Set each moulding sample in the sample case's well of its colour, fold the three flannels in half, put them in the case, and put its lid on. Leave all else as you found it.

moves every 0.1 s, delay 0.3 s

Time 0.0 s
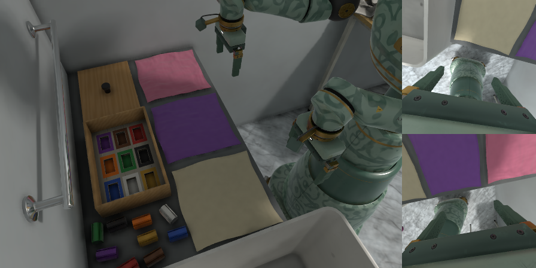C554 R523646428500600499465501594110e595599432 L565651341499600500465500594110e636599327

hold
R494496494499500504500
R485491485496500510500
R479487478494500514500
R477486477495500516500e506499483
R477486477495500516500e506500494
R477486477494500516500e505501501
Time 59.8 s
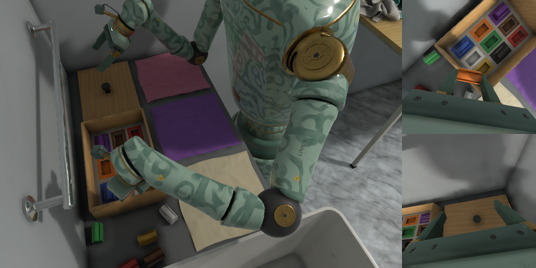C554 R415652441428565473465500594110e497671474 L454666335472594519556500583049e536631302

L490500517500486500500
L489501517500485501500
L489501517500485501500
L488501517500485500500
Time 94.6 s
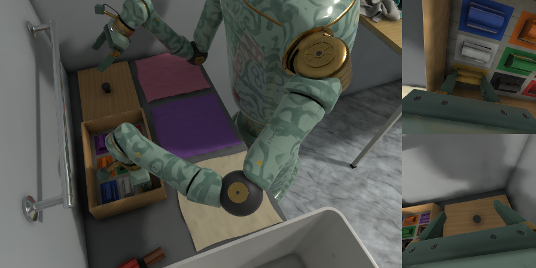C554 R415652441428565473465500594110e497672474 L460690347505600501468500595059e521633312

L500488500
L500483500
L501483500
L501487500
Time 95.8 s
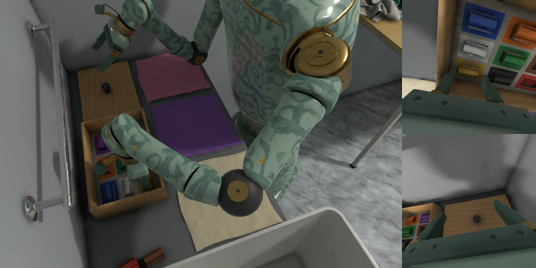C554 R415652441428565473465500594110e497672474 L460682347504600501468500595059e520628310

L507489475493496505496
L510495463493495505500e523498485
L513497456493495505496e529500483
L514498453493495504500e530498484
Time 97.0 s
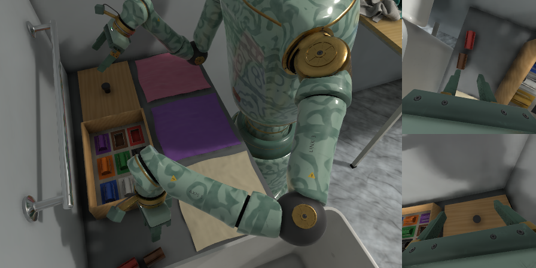C554 R415652441428565473465500594110e497672474 L471675304489596473450518585039e544621295

L499514494
hold
hold
hold
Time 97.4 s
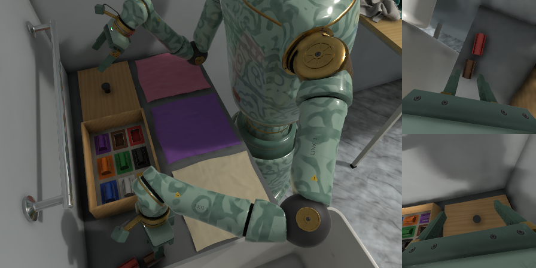C554 R415652441428565473465500594110e497672474 L471683297489595472449519584039e547624295

hold
L500500500
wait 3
L500503499
L499507497
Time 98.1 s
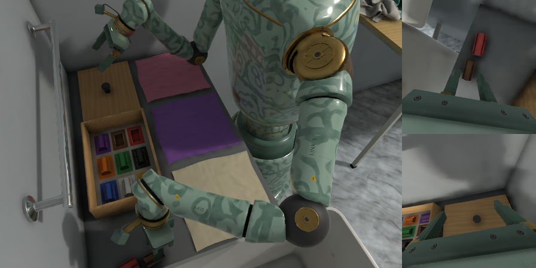C554 R415652441428565473465500594110e497672474 L471684297489595472449519584039e547624295

L498512496500501500500
L498514496
L499511497
L499506498
L500504499
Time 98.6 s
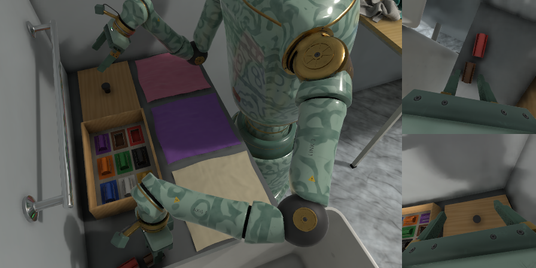C554 R415652441428565473465500594110e497672474 L470687296489595472450519584039e547626296

L500503499
L500502499
hold
hold
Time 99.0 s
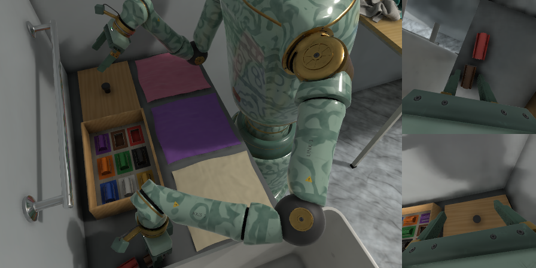C554 R415652441428565473465500594110e497672474 L470691295489595472450519584039e546627296

L501499500500500500496
hold
L500499500500500500496
hold
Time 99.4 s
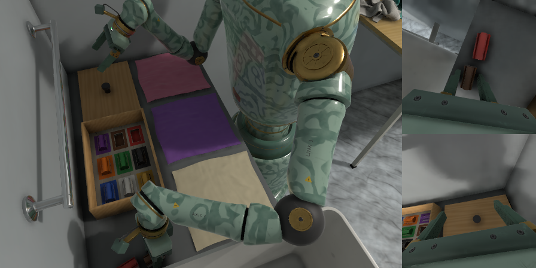C554 R415652441428565473465500594110e497672474 L470691295489595472450519584039e546628297

L500500501500500500496
hold
L501500501500500500496
hold
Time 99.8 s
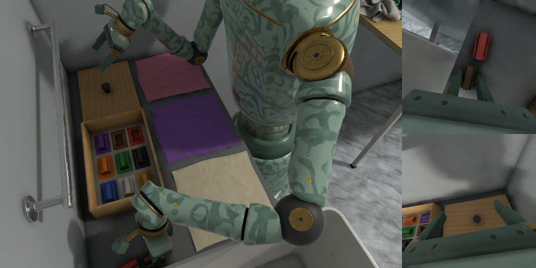C554 R415652441428565473465500594110e497672474 L470691294489595472450519584031e546628297

hold
L501501500500500500496
L501501500500500500496
hold
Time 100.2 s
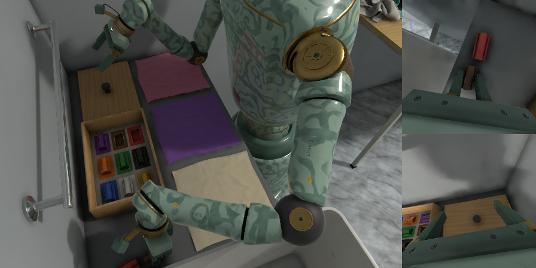C554 R415652441428565473465500594110e497672474 L470691295489595472450519584026e546628297

L501501500500500500505
L501499500
L502487504
L503472509500501500500
L499463519502507501500
L495461528504513501500
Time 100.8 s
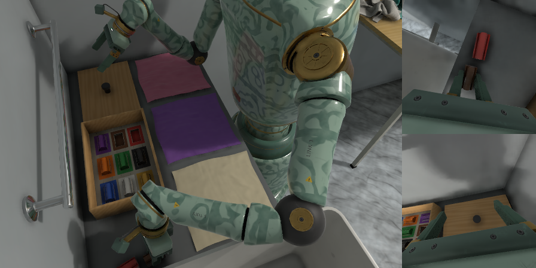C554 R415652441428565473465500594110e497672474 L470691295489595472450519584025e546627296

L492465532504516501500
L491472532504517502500
L490482531504518501500
L489489529503518501500
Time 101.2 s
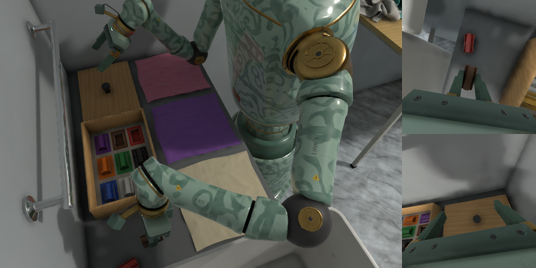C554 R415652441428564473465500594110e497672474 L469675304484596477461516591025e547623294

L489494527503517501500
L490495527503517501500
L490495527502518500500
L490496527501518500500
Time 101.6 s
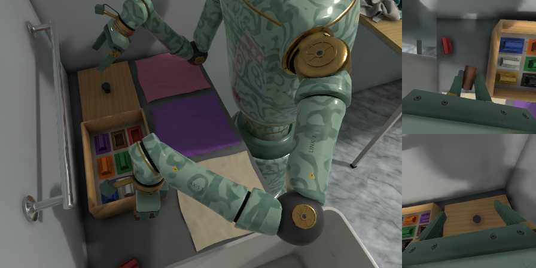C554 R415652441428565473465500594110e497672474 L464668317477596486486511598025e544621295

L490498527501517500500
L490499528502517500500
L489499529501518500500
L488499529501518500500
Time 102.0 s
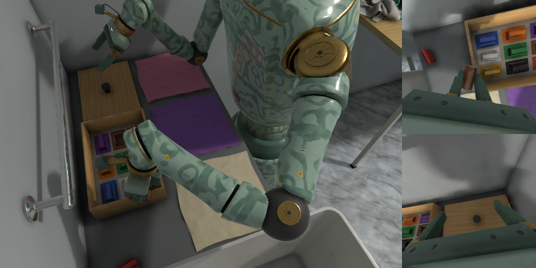C554 R415652441428565473465500594110e497672474 L460667329475597495513508599025e538623297

L488500530501518500500
L488501532500518500500
L488501532500518500500
L487501532501518500500
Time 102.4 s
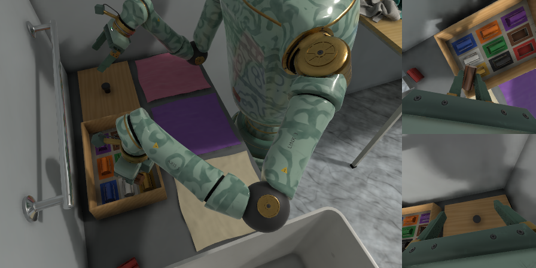C554 R415652441428565473465500594110e497672474 L455667341475597504539506592025e531625302

L487502532501518500500
L487503532500518500500
L487503532500518500500
L487503532501517500500
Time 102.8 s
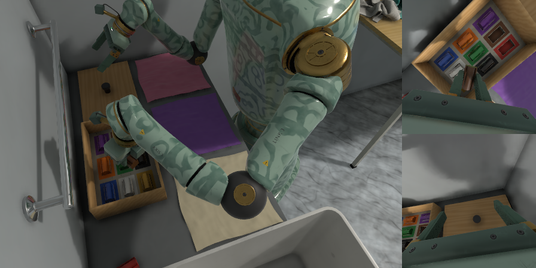C554 R415652441428565473465500594110e497672474 L449667355478597511563506578025e522627309

L487504531501516500500
L486506530501515501500
L485513529500514502500
L484521528500513502500
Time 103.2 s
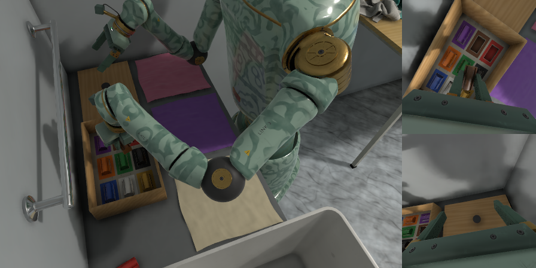C554 R415652441428565473465500594110e497672474 L443669369482597517581505558025e512629318

L483531527500513502500
L484534524499512502500
L490523515
L497507505500502501500
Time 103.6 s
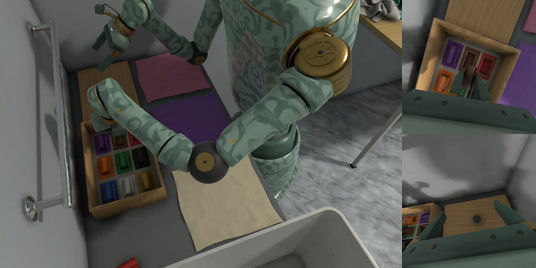C554 R415652441428565473465500594110e497672474 L435679383485597521593506537025e504633333

hold
L501500499
hold
hold
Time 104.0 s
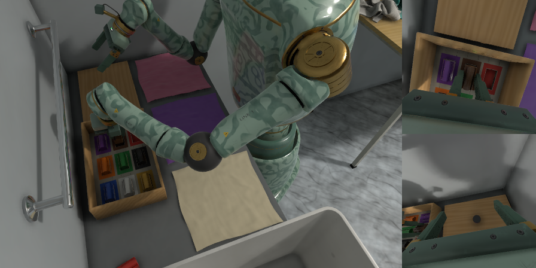C554 R415652441428565473465500594110e497672474 L433685387486597521595507531025e503635339

hold
L500501500
L500504500500500499500
L500505500
L500504501
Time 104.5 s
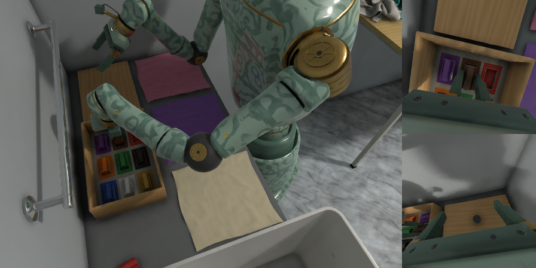C554 R415652441428565473465500594110e497672474 L433685387486597521595507531025e503636339

L500504501
L500505500
L501505500
L501505500
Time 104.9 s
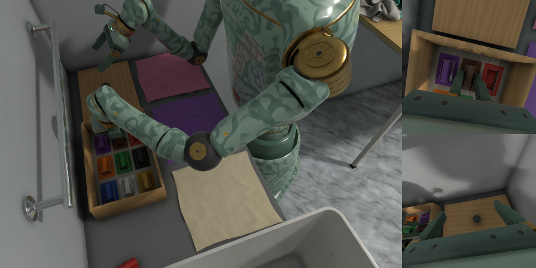C554 R415652441428565473465500594110e497672474 L432687387487597521595506531025e503636340

hold
hold
L500500500
hold
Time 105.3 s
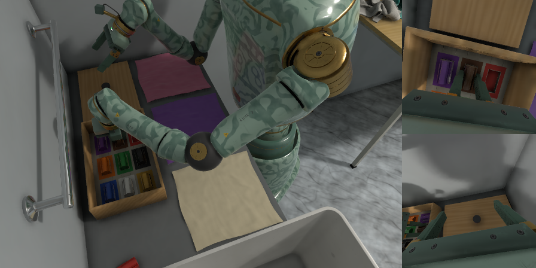C554 R415652441428565473465500594110e497672474 L432689387487597521595506531025e503637340

hold
L500500500500500500510
L500500500500500500509
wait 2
L501496499
L502490498
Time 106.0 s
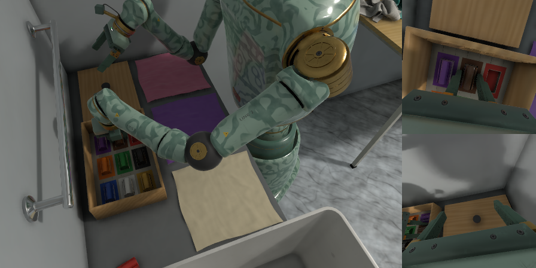C554 R415652441428565473465500594110e497672474 L432689387487597521595506531034e503637341

L502484497
L502482497
L502486497
hold
hold
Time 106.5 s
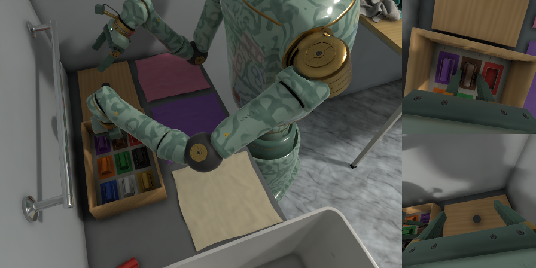C554 R415652441428565473465500594110e497672474 L433686386487597521595506531034e503636339

hold
L506487491500494500500
L512475482501487501500
L514473477501485501500
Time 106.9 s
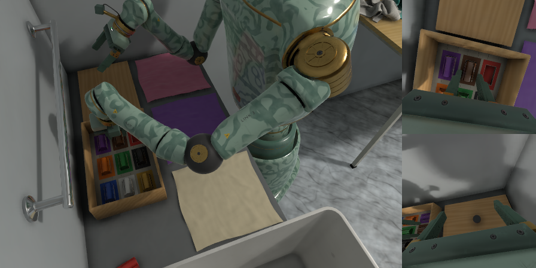C554 R415652441428565473465500594110e497672474 L433682386487597521595506531034e503634337

L513477477500485500500
L511484477500485500500
L510491476500486501500e514499481
L510495475500486501500
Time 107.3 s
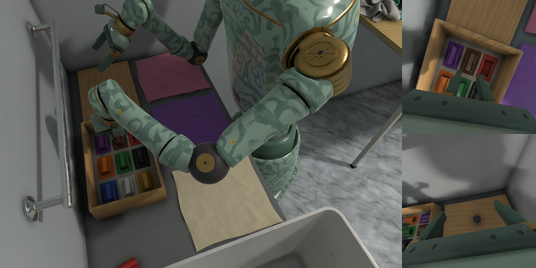C554 R415652441428564473465500594110e497672474 L438673378482596519588507548034e508631326

L509497474500485500500
L508498474499485500500
L509499474499485501500
L509499474499485501500
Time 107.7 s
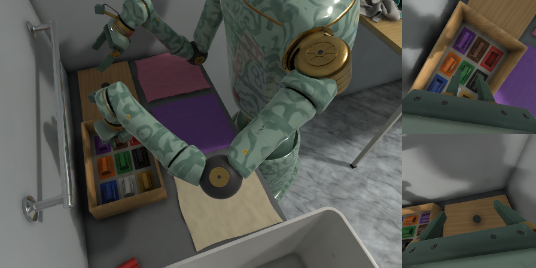C554 R415652441428565473465500594110e497672474 L442670369477596516577508563034e512631319

L509498474499486501500
L509498473499486501500
L509499473499485500503
L509499474499485500500
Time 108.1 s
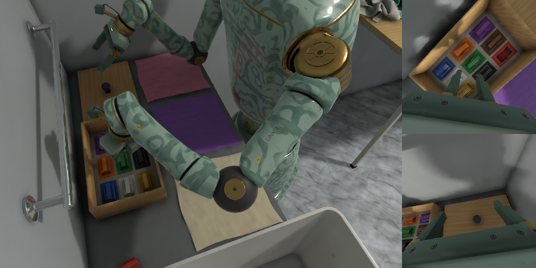C554 R415652441428565473465500594110e497672474 L446669356473596508558510581034e521629311

L508499474499486501500
L509499474499486501500
L509499474499485501500
L508499474499485501500
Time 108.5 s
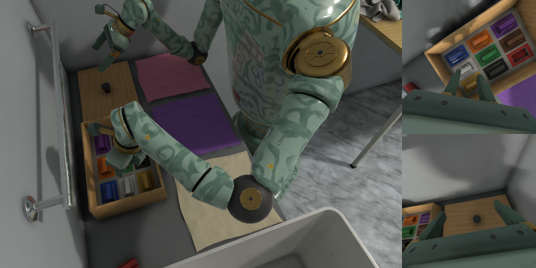C554 R415652441428565473465500594110e497672474 L449669344471596501539511592037e527627305

L508499475499485501500
L508499475499485501500
L508499475499486500500
L508499476499486500500
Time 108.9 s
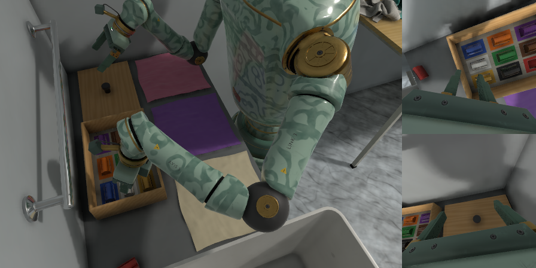C554 R415652441428565473465500594110e497672474 L453668334470595494520512597037e532626302

L507500477499484501500
L506502477498483501500
L505503476498482500500
L503505476498481500500
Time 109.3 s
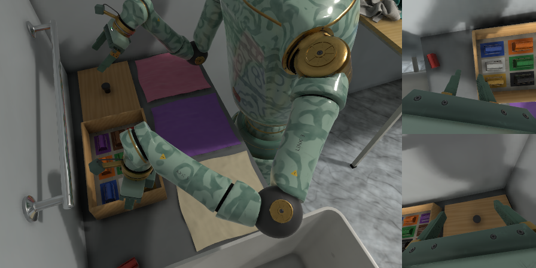C554 R415652441428565473465500594110e497672474 L456668323471595487498513599037e536624299

L502506476498481500500
L501508476498483500500
L500509477499485500500
L499510478499489500500
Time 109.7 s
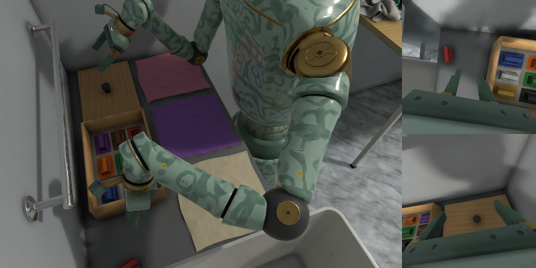C554 R415652441428565473465500594110e497672474 L458670311476594476468516593037e538623298

L499510479499492500500
L498512480
L497515481
L496518482
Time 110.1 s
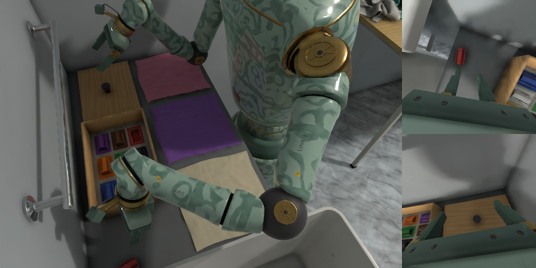C554 R415652441428565473465500594110e497672474 L458674302482594471451517585037e537624298

L495518483
L497511490
L499503497
hold
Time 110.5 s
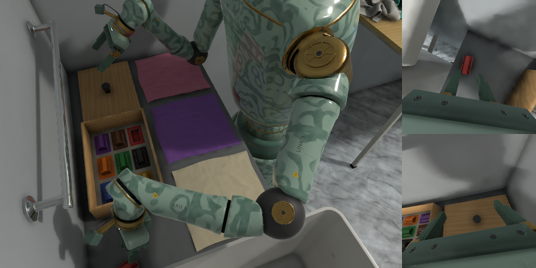C554 R415652441428565473465500594110e497672474 L456681294483594470448518583037e537626299

hold
hold
hold
L500503499500499500500
L498507497
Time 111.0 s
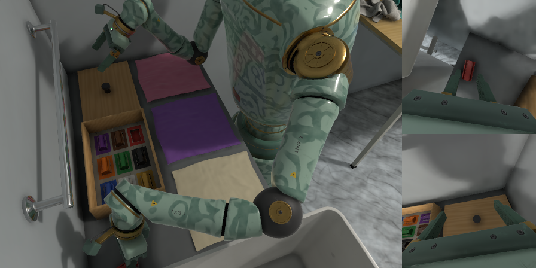C554 R415652441428565473465500594110e497672474 L455684291483594469448518584037e537627300

L497512496
L498514495
L499511497
L499506498
L500504499
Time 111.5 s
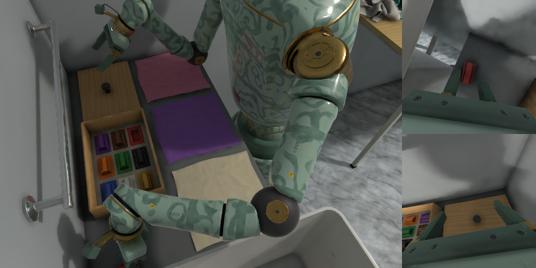C554 R415652441428565473465500594110e497672474 L454687290483594469447518583037e536628301

L500503499
L500502499
hold
hold
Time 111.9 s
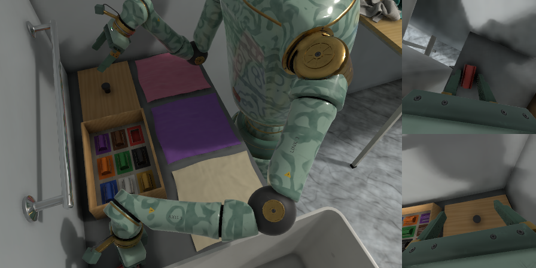C554 R415652441428565473465500594110e497672474 L454691289483594469447518583037e535630302

L500499500500500500496
hold
L500499500500500501496
hold
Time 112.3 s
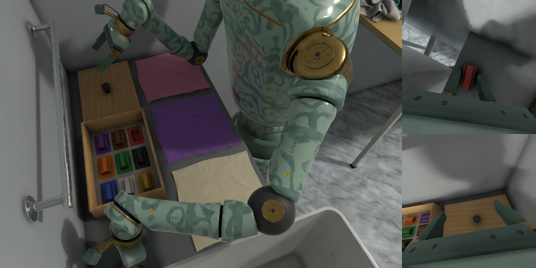C554 R415652441428565473465500594110e497672474 L454691288483594469447518583037e535630302

L501499500500500500496
hold
L500500500500500500496
hold
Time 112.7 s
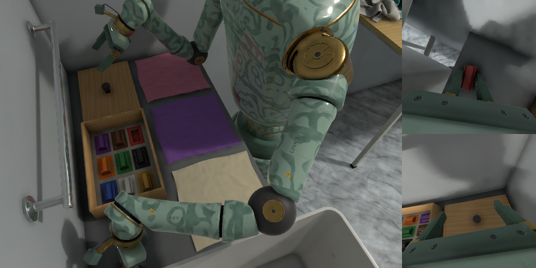C554 R415652441428565473465500594110e497672474 L454691288482594469447517583029e535630302

L500500500500500500496
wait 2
L503486505
L505472511500501500500
L507464522501507500500
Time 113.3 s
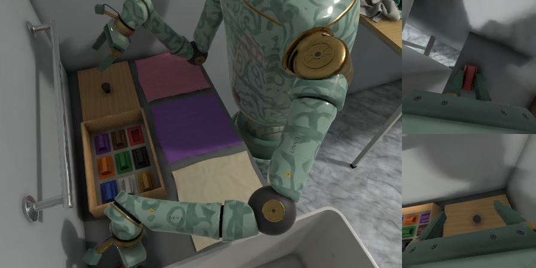C554 R415652441428565473465500594110e497672474 L454691288483594470447517583025e535630302

L508463531503514501500
L507465535503517501500
L505471536503518501500
L503481535503518500500
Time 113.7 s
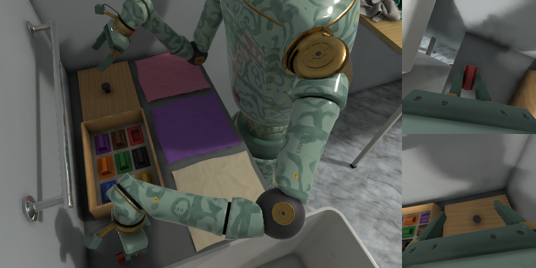C554 R415652441428565473465500594110e497672474 L456680295480594472453516587025e538627299

L501488533503518500500
L499492532503518501500
L499494532503518501500
L499496532502518500500
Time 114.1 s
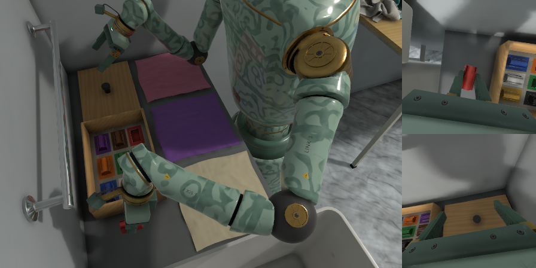C554 R415652441428565473465500594110e497672474 L458669310473594482478512597025e541623296

L498496531502518499500
L497497531502518499500
L497498531502518500500
L497499532502518500500
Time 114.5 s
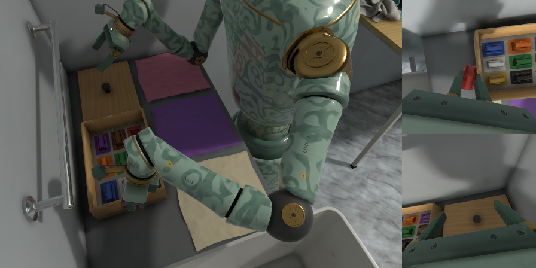C554 R415652441428565473465500594110e497672474 L457667324469595493505509599025e540624297

L497499533501518500500
L496500534501518500500
L496500534502518500500
L496501534502518500500
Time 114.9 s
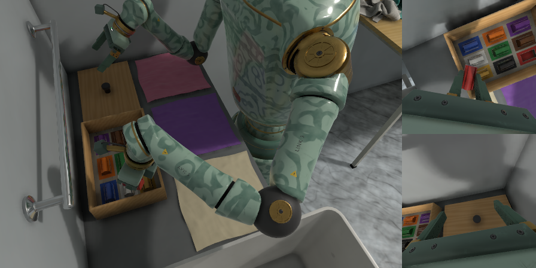C554 R415652441428565473465500594110e497672474 L456666338469595504531507595025e536625300

L495501534501518500500
L495502534501518499500
L495502534501518499500
L494503534501518500500
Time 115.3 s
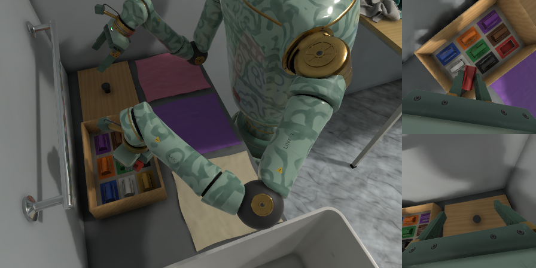C554 R415652441428565473465500594110e497672474 L454667352471595514556505583025e529628304

L494503534501517500500
L494503533501516499500e481507522
L494505533501516499500
L494514533501516498500
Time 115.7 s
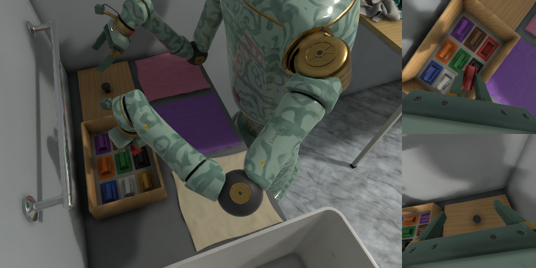C554 R415652441428565473465500594110e497672474 L451668367478595522577503564025e521630311

L493523531501515498500
L493533531501513498500
L494537529501512498500
L496524517501507499500
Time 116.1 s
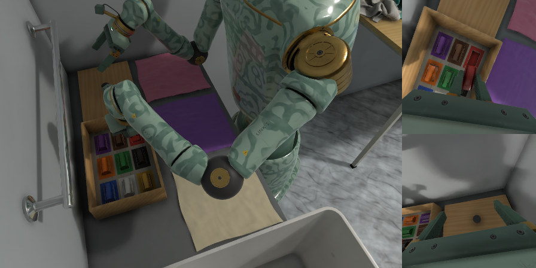C554 R415652441428565473465500594110e497671474 L448673382487595527590500544025e513633321

L499508505
L501500500500500501500
hold
hold
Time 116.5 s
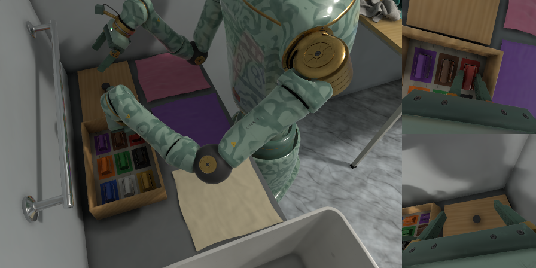C554 R415652441428565473465500594110e497672474 L445685391493595530595497531025e508639333

hold
hold
L500502500
L500503500500500501500
L501504500
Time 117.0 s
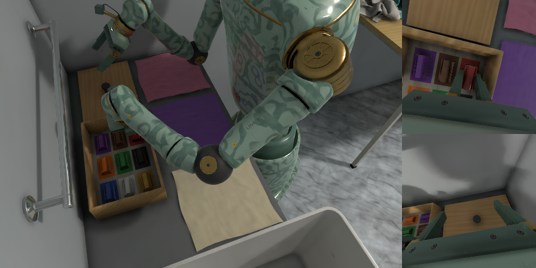C554 R415652441428565473465500594110e497672474 L446685391493595530595498531025e509639333

L501504500499500501500
L500504500499500501500
L500504501
L501505500
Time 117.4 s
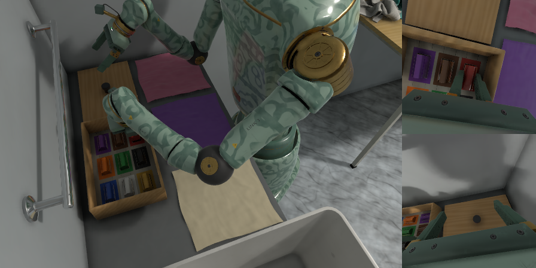C554 R415652441428565473465500594110e497672474 L446687391492595530595499531025e509640333

L501505500
hold
hold
hold
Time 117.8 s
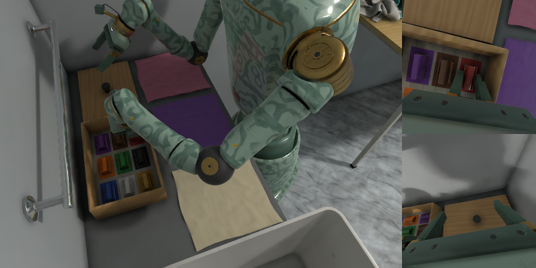C554 R415652441428565473465500594110e497672474 L446689391491595529595499531025e510641333

L500500500500500500510
L500500500500500500509
hold
hold
